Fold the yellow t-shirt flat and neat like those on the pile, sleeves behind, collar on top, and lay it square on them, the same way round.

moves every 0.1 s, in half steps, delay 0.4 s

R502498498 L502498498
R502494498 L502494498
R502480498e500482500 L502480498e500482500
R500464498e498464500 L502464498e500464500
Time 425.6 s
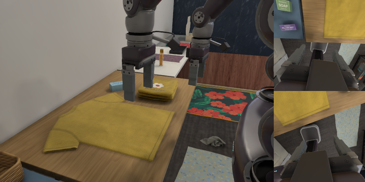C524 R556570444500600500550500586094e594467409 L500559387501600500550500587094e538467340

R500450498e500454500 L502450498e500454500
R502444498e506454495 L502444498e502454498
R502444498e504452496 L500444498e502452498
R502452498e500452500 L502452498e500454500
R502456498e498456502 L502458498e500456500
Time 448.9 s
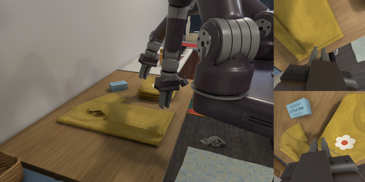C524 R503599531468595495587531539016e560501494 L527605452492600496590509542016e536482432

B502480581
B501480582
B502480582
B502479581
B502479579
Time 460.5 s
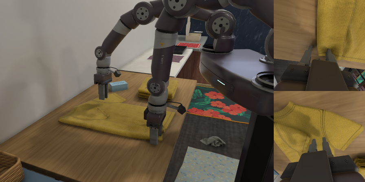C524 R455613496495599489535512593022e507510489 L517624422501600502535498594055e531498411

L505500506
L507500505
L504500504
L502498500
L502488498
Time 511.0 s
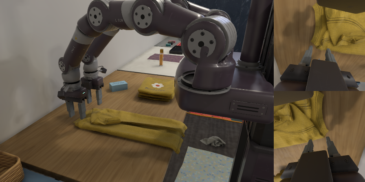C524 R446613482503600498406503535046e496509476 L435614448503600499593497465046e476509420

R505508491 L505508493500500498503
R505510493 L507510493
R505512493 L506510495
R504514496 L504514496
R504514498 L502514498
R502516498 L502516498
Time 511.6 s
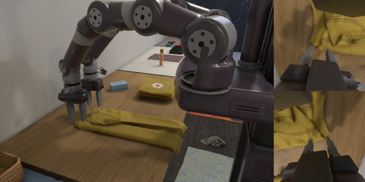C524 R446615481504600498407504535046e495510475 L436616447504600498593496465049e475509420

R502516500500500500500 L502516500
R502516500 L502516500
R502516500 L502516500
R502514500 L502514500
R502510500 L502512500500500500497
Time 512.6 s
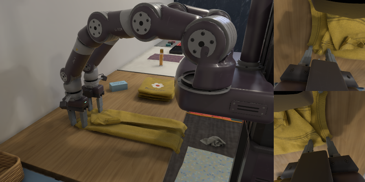C524 R447622480504600498407504535046e495518474 L436624447504600498593495465046e475517420

hold
R504504498500500498496 L504502498500500500496
R508504497500500498490 L506502497500500500490
R510504497 L506502497
R510504497500500498495 L508502497500500498496
R510504497
R510504497500500496495 L508502495498500498494
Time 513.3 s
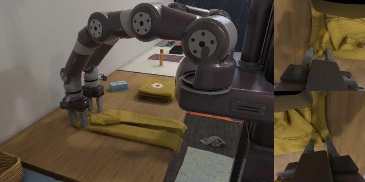C524 R447622480504600498407505535037e495518474 L437624446504600498593495465036e475517420

R512504497 L510502495498500498500
R512504497498500496494 L510502495498500498495
R512504497 L510502495500500496500
R510504497500500496495 L508502497500500496494
R512504497499500494500 L508502495498500496500
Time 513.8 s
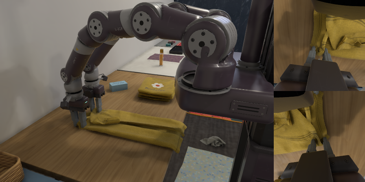C524 R448622479505600498407506535028e495517474 L438624446506600498593494465027e475516420

R512506497497500494495 L510502495498500496495
R512506497497500494500 L510502495498500496500
R512506497497500494492 L510502497497500494493
R512506497497500494492 L510502497497500492493
R510506497499500492495 L508502495497500494500
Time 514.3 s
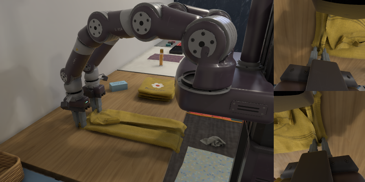C524 R449622479508600497407509535015e495518474 L439624445508600497593491465014e475517420

R510506497499500494500 L506502495498500496500
hold
hold
hold
R508496499500500502500 L506492497500500502500
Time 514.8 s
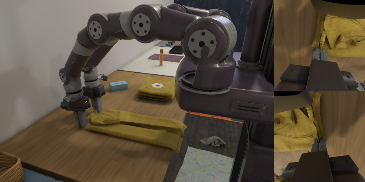C524 R450622478513599495407513535007e495519475 L440624445512599496593487465006e475518420

R512484499502500504500 L508482495503500506500
R514474497505500508500 L512472495503500510500
R514468495505500510500 L514468495503500510500
R514466495503500512500 L514466495503500512500
R514466495503500512500 L514468495505502512500
R518466494505500514500 L518466494505502512500
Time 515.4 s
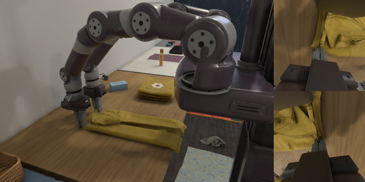C524 R451621478511599495407512535007e495516474 L441622445511599496593488465006e475515420

R522466494505500514500 L521466492505500514500
R523464492505500514500 L523464492505500514500
R525462492505500514500 L525464492505500514500
R527460491507500513500 L527462489503500514500
R529460489507500513500 L529460487504500516500
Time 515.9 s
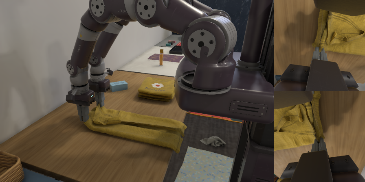C524 R454613477500600499406500535007e498502472 L444614443501600500593499465006e478501420

R531460489505500514500 L531460489506500516500
R531458489506500516500 L533460489505500514500
R533460487505500514500 L533460487505500514500
R535462485505500514500 L535462487505500514490
R535464487505500514500 L535464489505500514500
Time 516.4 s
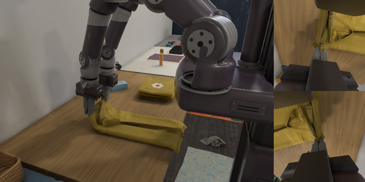C524 R461604475487599505407486535006e504487469 L450605441487599505593514465006e485487418

R535466487505500514500 L535466487503498514500
R535470487503500512500 L537468486503498512500
R537472488503500510500 L535472487505500512500
R535476489505500510500 L533476487503500512500
R533478489505500510500 L533480487503500510500
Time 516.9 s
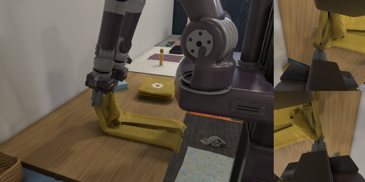C524 R469593472474596510410472534006e517477465 L458595438474596510590527466005e499478411

R531482489503500508500 L531482487503500508500
R529484491503500508500e548496495 L529484487503500508500e538494474
R525488490503500506500e536494495 L525486490503500508500e527488485
R521490492503500506500e526492496 L522488494503500506500e514482497
R514494495e514494499 L514492497
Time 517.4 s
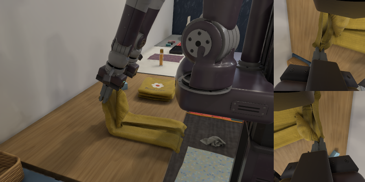C524 R477586468464592513413462532006e537476463 L467588435464592513586538468005e516477400

Re506500499
hold
R500498500
hold
hold
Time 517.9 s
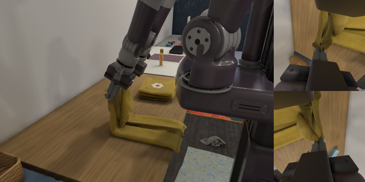C524 R483583466459590515416456531006e545475462 L473585433459590515584544468005e522474397

L502498500500500502500
hold
hold
hold
B498500500
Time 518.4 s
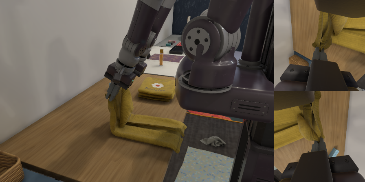C524 R483583466459590515416456532006e546475462 L473585433459590515584543468005e522474397

B488500500
B472500500
R510494497500500502500 B458500501
R514492495 B451500501
B452500501
L498500500 B464501500
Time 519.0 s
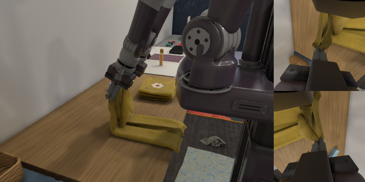C524 R484584466460590515416457532006e547475461 L474585432459590515584544468005e524474396

B480501500
hold
hold
hold
hold
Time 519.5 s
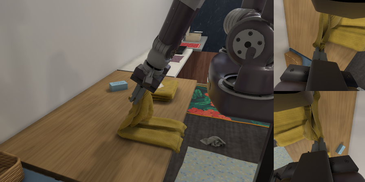C524 R507582457458589515416455531006e568475454 L497584423458589515584545469005e545474388

hold
hold
hold
hold
hold
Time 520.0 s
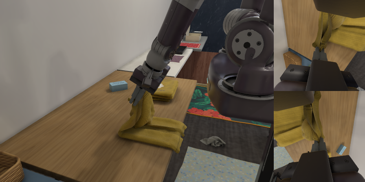C524 R506584457459590515416456531006e569475453 L496585424459590515584544469005e546474388

hold
hold
hold
R500498500 L500498500
R498498500 L498498500 B499500500
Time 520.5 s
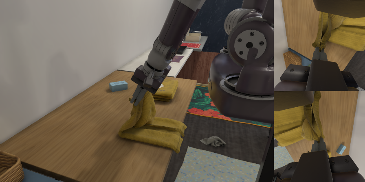C524 R507583457459590515416456531006e569475453 L496585424459590515584544469005e546474388

R496498500 L496498502 B498500500
R496498502 L496498502 B497500500
R496498502 L496498502 B496500500
R494498503 L494498503 B495500500
R490498503 L492498503 B494500500
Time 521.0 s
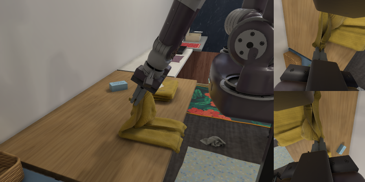C524 R507583457459590515416456531006e569475453 L496585424459590515584544469005e546474388

R488498503 L488498503 B494500500
R488500503 L486498503 B493500500
R486498505 L486498503 B492500500
R486498505 L486498505 B491500500
R484496506 L485498508 B491500500
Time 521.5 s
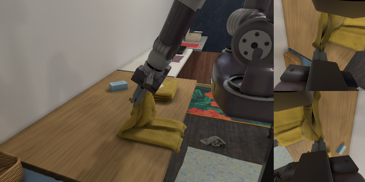C524 R507583457459590515416456531006e570475452 L496585424459590515584544468005e546474388

R482498506 L483498508 B490500500
R481498508 L481498508 B489500500
R479498508 L480498506 B488500500
R479498508 L478496506 B488500500
R479498508 L477496508 B487500500
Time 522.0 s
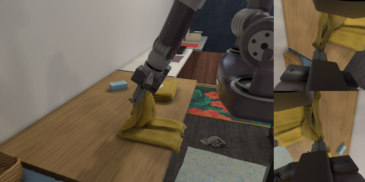C524 R507583457459590515416456531006e570475451 L496585424459590515584544469005e547474389

R477498508 L477498510 B487500500
R475498508 L475498510 B486501500
R475498508 L475496508 B485501500
R475498508 L473496509 B484500499
R473496509 L473496509 B484500499
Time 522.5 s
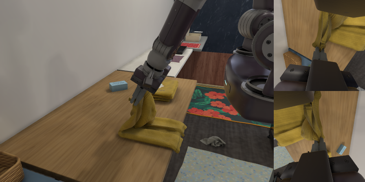C524 R506583457459590515416456531006e570475450 L496585424459590515584544469005e548475389

R473496511 L473498511 B484500500
R471498513 L471498511 B484500500
R469498511 L469498511 B483500500
R469498511 L471496513 B483500500
R469498511 L469498511 B483500500
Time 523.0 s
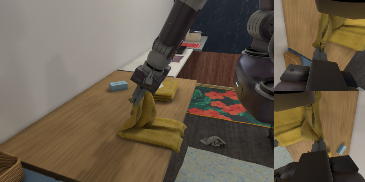C524 R507583457459590515416456531006e571475448 L496585424459590515584544468005e550475390

R469496511500500502500 L469496511 B483500500
R467498511 L469498511 B482500500
R469498513 L469496513 B482500500
R469498513 L467496513 B482500500
R467496511 L467496513 B482500500
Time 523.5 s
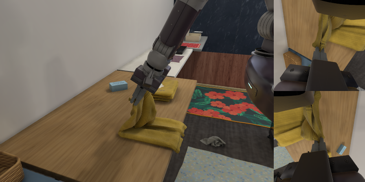C524 R507584457459590515416457532006e571476447 L496585424459590515584544468005e551475390

R467498511 L469498511 B482500500
R467498513 L467498511 B482500500
R467496513 L467498511 B482500500
R469496511 L469496513 B482501500
R469498511 L469496513 B482501500
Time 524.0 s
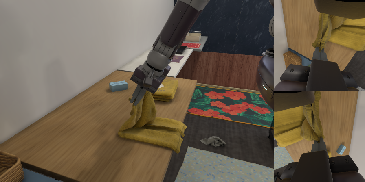C524 R506584457459590515416456531006e573477446 L496585424459590515584544468005e552476391

R469498511 L469496511 B482500500
R469496511 L469498509 B483500500
R469498513 L469498511 B483500499
R471498513 L471496511 B484500499
R473498511 L473498511 B484500500
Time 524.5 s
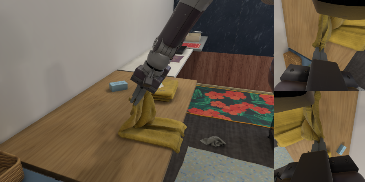C524 R506584457459590515416457532006e575479444 L496585424459590515584544468005e555478390

R473496511 L473496511 B484500500
R473498511 L473498509 B484500500
R475498508 L475496508 B485500500
R475498508 L477498510 B486500500
R477498508 L477498510 B487500500
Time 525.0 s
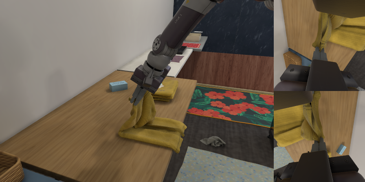C524 R506583458459590515416457532006e580483443 L496585424459590515584544468005e559482388

R479498508 L477498508 B487500500
R479498508 L479498508 B487500500
R481498508 L480496506 B488500500
R483496508 L482496506 B489500500
R481496508 L482498506 B489500500
